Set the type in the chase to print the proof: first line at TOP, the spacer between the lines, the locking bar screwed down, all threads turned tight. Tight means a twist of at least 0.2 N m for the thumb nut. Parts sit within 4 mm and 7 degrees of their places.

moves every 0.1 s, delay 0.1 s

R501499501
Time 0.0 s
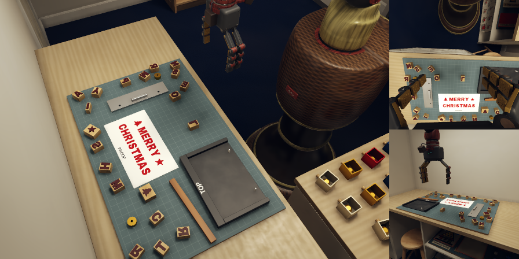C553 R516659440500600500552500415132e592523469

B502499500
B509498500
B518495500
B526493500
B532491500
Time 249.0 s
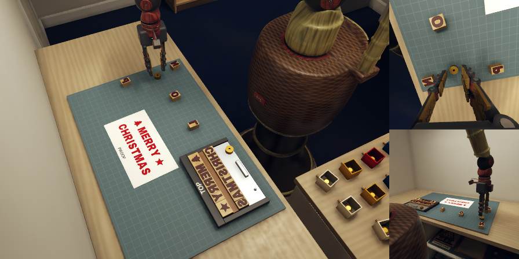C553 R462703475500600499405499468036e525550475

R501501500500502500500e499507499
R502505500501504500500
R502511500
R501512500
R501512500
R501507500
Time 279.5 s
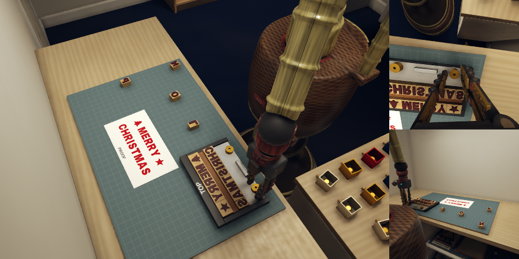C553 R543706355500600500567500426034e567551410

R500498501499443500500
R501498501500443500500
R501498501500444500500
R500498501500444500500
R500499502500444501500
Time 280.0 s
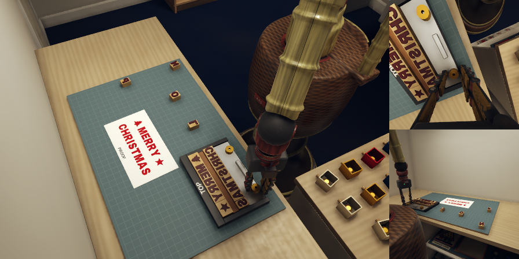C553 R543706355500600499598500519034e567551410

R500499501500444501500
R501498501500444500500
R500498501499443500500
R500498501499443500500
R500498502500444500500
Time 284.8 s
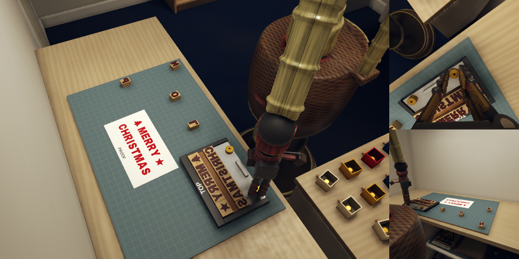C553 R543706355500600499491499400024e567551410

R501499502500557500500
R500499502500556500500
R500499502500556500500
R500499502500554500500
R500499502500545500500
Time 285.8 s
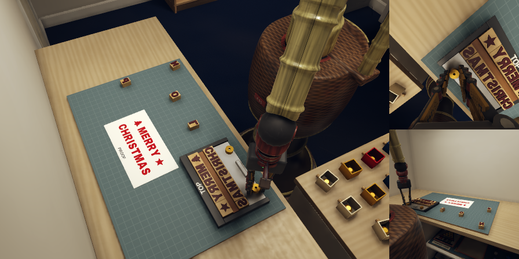C553 R543707355500600500401500516024e567551410

R501497501499500500500
hold
hold
hold
R500499501500488500500
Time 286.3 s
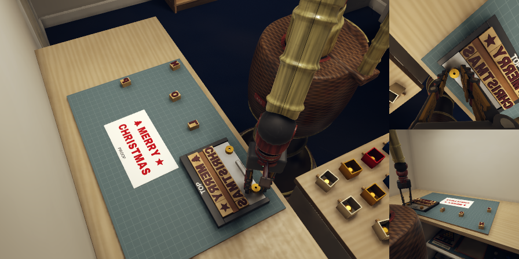C553 R543707355500600499401500516034e567551410

R500499501500474500500
R500498501500459500500
R500498501500449500500
R500498501500443500500
R500498501500442500500
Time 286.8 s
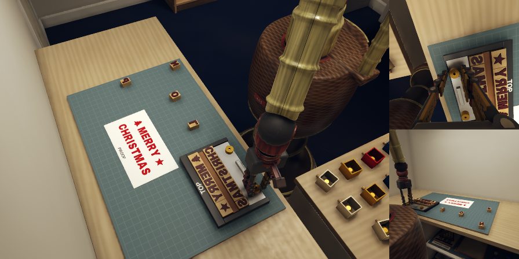C553 R543707355500600499407500463034e567551410

R500498501500442500500
R501498502499442500500
R501498502499441500500
R500498502500441500500
R500498501500442500500
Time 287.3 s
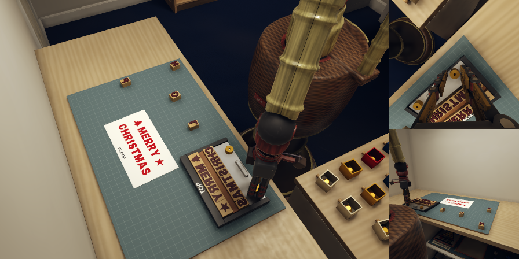C553 R543707355500600499487499401034e567551410

R500499500500442500500
R500499501500442500500
R500498501500441501500
R500498502499441500500
R501498502500444500500
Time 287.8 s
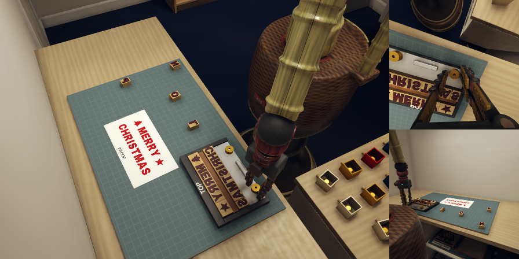C553 R543707355500600500581500441034e567551410

R500498501500454500500
R500498500500466500481
R500498501500482500500
hold
R501498502499499500500
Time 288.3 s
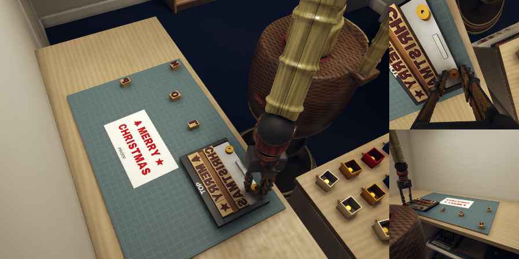C553 R543707355500600500600500510034e567551410

hold
hold
hold
hold
hold
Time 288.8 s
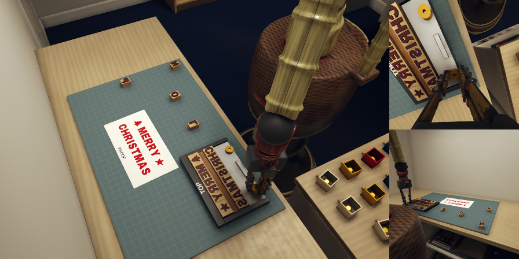C553 R543707355500600499599500511024e567551410

hold
R501498501500512500500
R501498501500526500500
R501498501500540500500
R501499501500551500500
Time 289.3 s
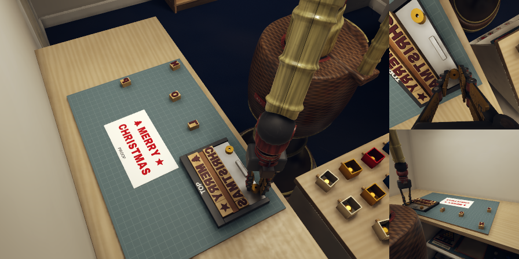C553 R543707355500600499600500499024e567551410

R501499501500557500500
R500499501500558500500
R500499501500557499500
R500499501500557499500
R500499501500558500500
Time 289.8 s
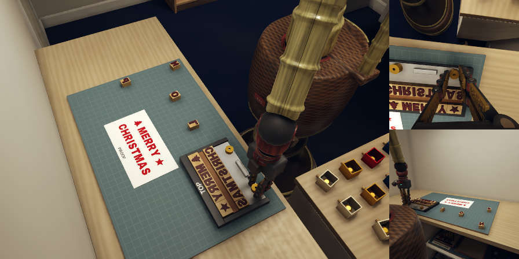C553 R543707355500600499549499413024e567551410

R500499502500558500500
R500499502500558500500
R499499502500557500500
R499499502500557500500
R500499503501556500500
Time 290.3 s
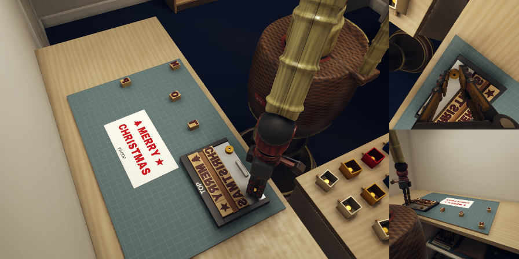C553 R543707355500600499449499414024e567551410

R500499502501546500500
R501499502500534500510
R500499502500519501505
hold
R500498503500502500500
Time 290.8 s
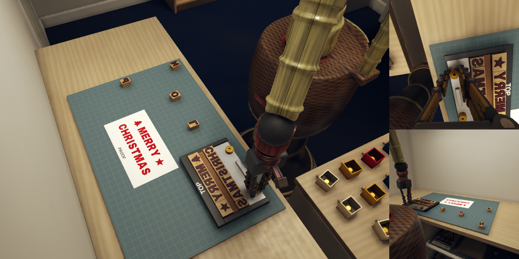C553 R543707355500600499405500468024e567551410

hold
hold
hold
hold
hold
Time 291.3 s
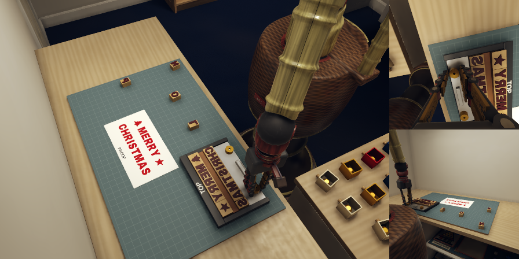C553 R543707355500600499405500470029e567551410

R500493501500490500500
R500488501500477500500
R500489501500464500500
R501495502500456500500
R500499502500460500500
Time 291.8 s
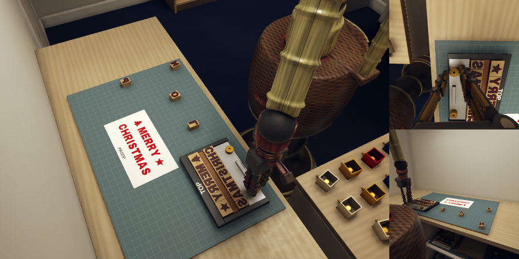C553 R543704355500600499418500443029e567549412

R500499501500471500486
R500499501500484500500
hold
hold
hold
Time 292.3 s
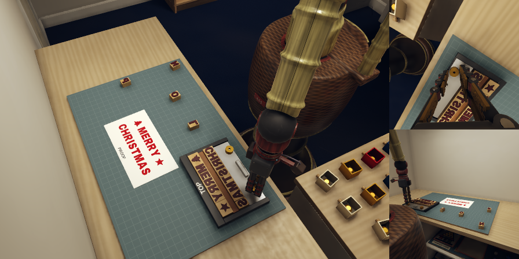C553 R543704355500600499451500413029e567549411

hold
hold
hold
hold
R501500502
R501503502
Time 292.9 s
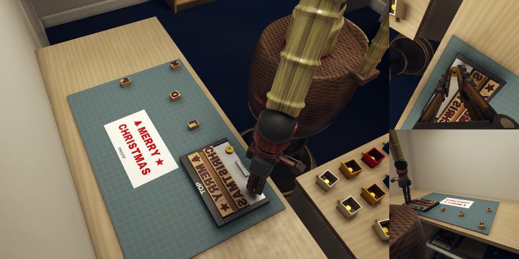C553 R543704355500600499451500413015e567549411

R500507501
R500510501
R500513501
R500516501500501500500
R500517501500508500500
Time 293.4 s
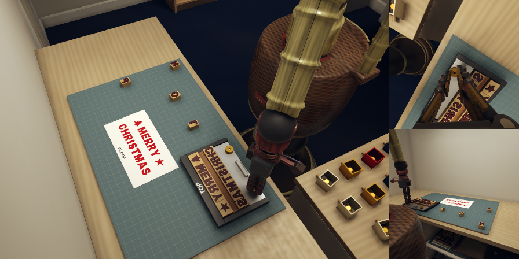C553 R543705355500600499451499413016e567550410

R500517501500515500500
R500517501500520500500
R501517502500522500500
R501517502500521500500
R501517502500520500500
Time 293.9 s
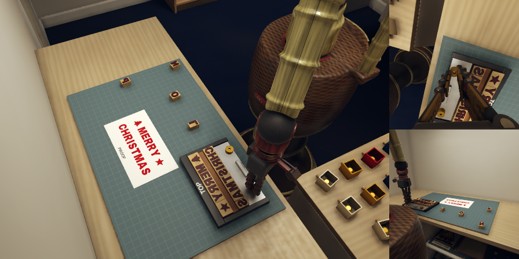C553 R543705355500600500428500431016e566551410

R501517502499518500500
R501517501499514501500
R502517501499508501500
R502517501499504501500
hold
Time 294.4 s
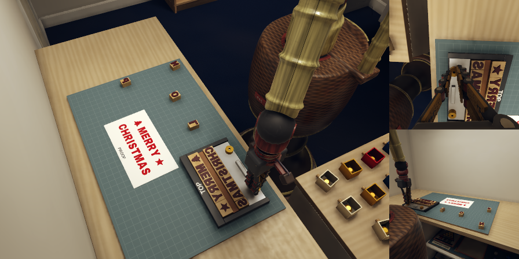C553 R543705355500600500415500448015e566551410

hold
R501511501
R501505501
R501498501
R502489501499501500540
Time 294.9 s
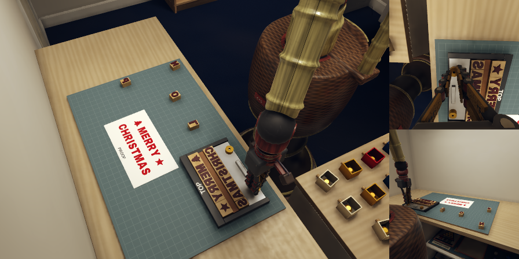C553 R543705355500600500414500449015e567550410

R503474504499501500540
R504462509499500501540
R506461516500500501540
R508464520500500500540
R510469523500500499540
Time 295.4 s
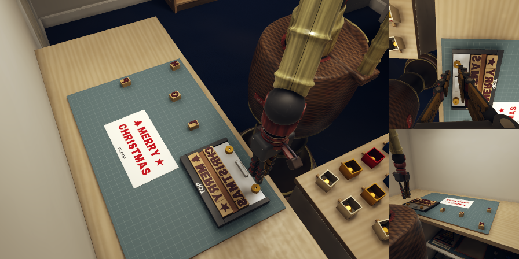C553 R545690359499600499414499449022e571542420

R511472525500500499540
R511476525501500500540
R510480522501500500536
R507486516
R504491510
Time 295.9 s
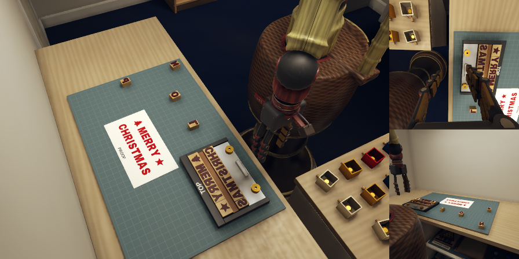C553 R550678371500600499414499449066e578532435

R502496505
hold
hold
hold
hold
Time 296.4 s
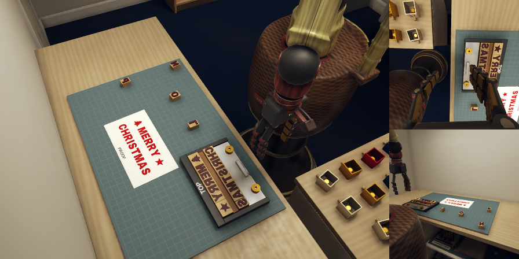C553 R551677372500600499414500449079e579530438

hold
hold
hold
hold
hold
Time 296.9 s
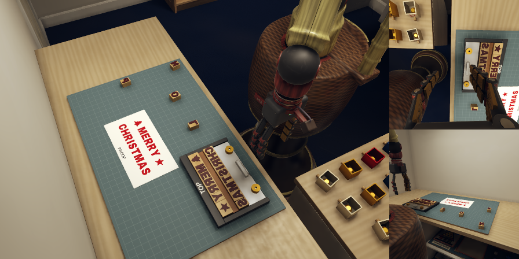C553 R551677372500600499414500449079e579530438

hold
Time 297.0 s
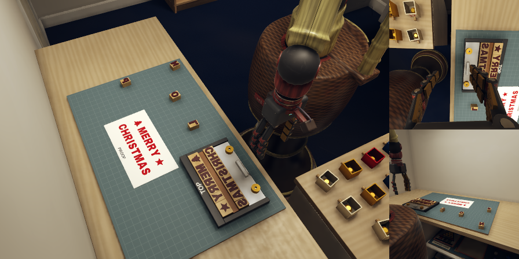C553 R551677372500600499414500449079e579530438

hold
hold
hold
hold
hold
R500498502
done
